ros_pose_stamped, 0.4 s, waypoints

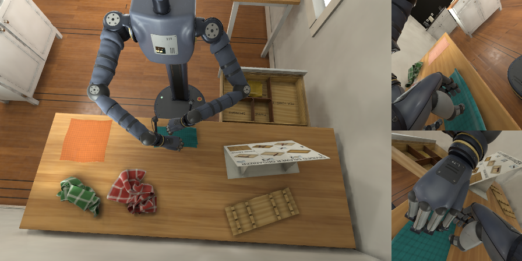R 544 55 190, -8 2 -100, 0 100 2, 26, tips 15 26 124, 21 68 125, 4 67 125, -13 68 122, -28 70 109. L 458 55 190, 8 -2 -100, 0 100 -2, 27, tips 15 -26 124, 21 -68 126, 4 -67 125, -12 -68 122, -28 -70 110. Base. Camera 790 173 1202, -30 0 -95, -4 100 1
right_pose: {position: {x: 0.5439, y: 0.0552, z: 0.1898}, orientation: {x: -0.001, y: -0.999, z: -0.010, w: 0.041}}
right_gripper: {position: 0.0262}
right_thumb: {thumb_x: 0.0151, thumb_y: 0.0262, thumb_z: 0.1243}
right_index: {index_x: 0.0207, index_y: 0.0675, index_z: 0.1249}
right_middle: {middle_x: 0.0039, middle_y: 0.0673, middle_z: 0.1252}
right_ring: {ring_x: -0.0125, ring_y: 0.0679, ring_z: 0.1218}
right_little: {little_x: -0.0275, little_y: 0.0700, little_z: 0.1094}
left_pose: {position: {x: 0.4578, y: 0.0547, z: 0.1896}, orientation: {x: 0.001, y: 0.999, z: -0.009, w: 0.042}}
left_gripper: {position: 0.0266}
left_thumb: {thumb_x: 0.0150, thumb_y: -0.0260, thumb_z: 0.1245}
left_index: {index_x: 0.0210, index_y: -0.0676, index_z: 0.1257}
left_middle: {middle_x: 0.0037, middle_y: -0.0675, middle_z: 0.1249}
left_ring: {ring_x: -0.0125, ring_y: -0.0678, ring_z: 0.1217}
left_little: {little_x: -0.0276, little_y: -0.0701, little_z: 0.1096}
base: {forward: 0.0000, left: 0.0000, turn_left: 0.000}

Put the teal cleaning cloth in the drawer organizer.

right_pose: {position: {x: 0.5407, y: 0.0564, z: 0.1618}, orientation: {x: 0.029, y: -0.999, z: -0.007, w: 0.026}}
right_gripper: {position: 0.0267}
right_thumb: {thumb_x: 0.0151, thumb_y: 0.0257, thumb_z: 0.1248}
right_index: {index_x: 0.0211, index_y: 0.0683, index_z: 0.1256}
right_middle: {middle_x: 0.0039, middle_y: 0.0674, middle_z: 0.1252}
right_ring: {ring_x: -0.0125, ring_y: 0.0680, ring_z: 0.1211}
right_little: {little_x: -0.0276, little_y: 0.0701, little_z: 0.1094}
left_pose: {position: {x: 0.4526, y: 0.0509, z: 0.1616}, orientation: {x: -0.030, y: 0.999, z: -0.006, w: 0.035}}
left_gripper: {position: 0.0270}
left_thumb: {thumb_x: 0.0150, thumb_y: -0.0261, thumb_z: 0.1245}
left_middle: {middle_x: 0.0037, middle_y: -0.0676, middle_z: 0.1249}
left_ring: {ring_x: -0.0125, ring_y: -0.0680, ring_z: 0.1212}
left_little: {little_x: -0.0276, little_y: -0.0702, little_z: 0.1096}
base: {forward: -0.0002, left: 0.0000, turn_left: 0.000}
